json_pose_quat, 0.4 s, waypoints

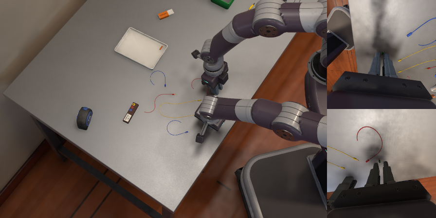R 359 -313 26, -13 16 -98, -77 -64 0, 15. L 420 -197 15, -10 -15 -98, 66 -75 5, 13. Camera 726 368 1590, -9 -38 -92, -97 24 0
{"right": {"position": [0.359, -0.313, 0.026], "rotation": [0.045, -0.900, 0.424, 0.094], "gripper": 0.015}, "left": {"position": [0.420, -0.197, 0.015], "rotation": [0.052, 0.933, 0.349, -0.072], "gripper": 0.013}}

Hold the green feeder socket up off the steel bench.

{"right": {"position": [0.360, -0.308, 0.014], "rotation": [0.045, -0.899, 0.426, 0.094], "gripper": 0.013}, "left": {"position": [0.420, -0.197, 0.013], "rotation": [0.053, 0.933, 0.349, -0.072]}}
